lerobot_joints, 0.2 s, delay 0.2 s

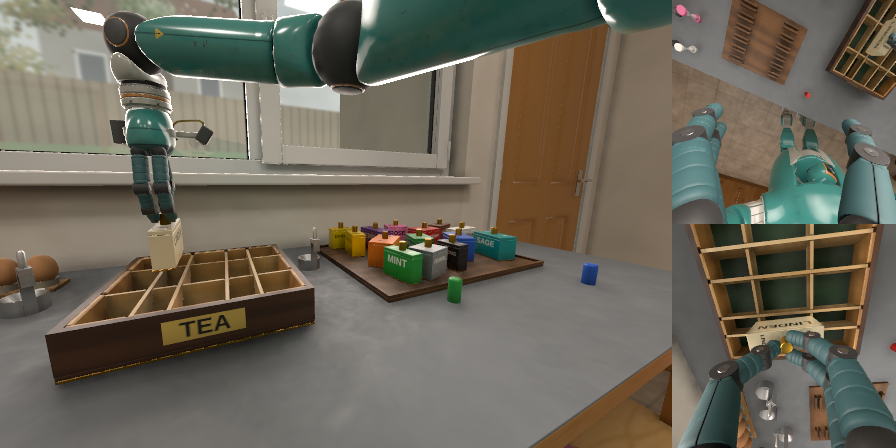R joints 113 45 -74 61 -87 96 64, 633 -159 161, 1 -4 -100, -91 41 -3, 3, tips 0 -11 145, 12 10 146, -12 9 146. L joints 142 58 -76 75 -62 115 -34, 486 145 416, 0 0 -100, 0 -100 0, 126, tips 0 75 145, 12 -74 147, -12 -74 147. Torso joints 416. Base. Head -46 9. Camera 165 -67 205, 69 -71 -16, -72 -70 0
{"right_j1.pos": 112.9, "right_j2.pos": 45.5, "right_j3.pos": -73.6, "right_j4.pos": 60.9, "right_j5.pos": -87.0, "right_j6.pos": 96.2, "right_j7.pos": 64.4, "right_grip.pos": 3, "right_thumb_x.pos": 0.0, "right_thumb_y.pos": -10.9, "right_thumb_z.pos": 145.2, "right_index_x.pos": 11.5, "right_index_y.pos": 10.1, "right_index_z.pos": 146.4, "right_middle_x.pos": -11.5, "right_middle_y.pos": 8.9, "right_middle_z.pos": 145.7, "left_j1.pos": 141.7, "left_j2.pos": 57.6, "left_j3.pos": -75.6, "left_j4.pos": 74.9, "left_j5.pos": -61.5, "left_j6.pos": 115.1, "left_j7.pos": -34.0, "left_grip.pos": 100, "left_thumb_x.pos": 0.0, "left_thumb_y.pos": 75.1, "left_thumb_z.pos": 145.4, "left_index_x.pos": 11.5, "left_index_y.pos": -74.1, "left_index_z.pos": 146.5, "left_middle_x.pos": -11.5, "left_middle_y.pos": -74.1, "left_middle_z.pos": 146.5, "t1.pos": 415.8, "forward.pos": 0.0, "left.pos": 0.0, "turn_left.pos": 0.0, "pan.pos": -45.9, "tilt.pos": 9.2}

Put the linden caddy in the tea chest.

{"right_j1.pos": 111.0, "right_j2.pos": 44.7, "right_j3.pos": -74.3, "right_j4.pos": 61.1, "right_j5.pos": -87.9, "right_j6.pos": 94.6, "right_j7.pos": 65.2, "right_grip.pos": 0, "right_thumb_x.pos": 0.0, "right_thumb_y.pos": -2.3, "right_thumb_z.pos": 140.7, "right_index_x.pos": 11.5, "right_index_y.pos": 1.7, "right_index_z.pos": 143.3, "right_middle_x.pos": -11.5, "right_middle_y.pos": 3.5, "right_middle_z.pos": 143.2, "left_j1.pos": 141.7, "left_j2.pos": 57.6, "left_j3.pos": -75.6, "left_j4.pos": 75.0, "left_j5.pos": -61.5, "left_j6.pos": 115.1, "left_j7.pos": -34.0, "left_grip.pos": 100, "left_thumb_x.pos": 0.0, "left_thumb_y.pos": 75.1, "left_thumb_z.pos": 145.4, "left_index_x.pos": 11.5, "left_index_y.pos": -74.1, "left_index_z.pos": 146.5, "left_middle_x.pos": -11.5, "left_middle_y.pos": -74.1, "left_middle_z.pos": 146.5, "t1.pos": 415.8, "forward.pos": 0.0, "left.pos": 0.0, "turn_left.pos": 0.0, "pan.pos": -45.9, "tilt.pos": 9.2}
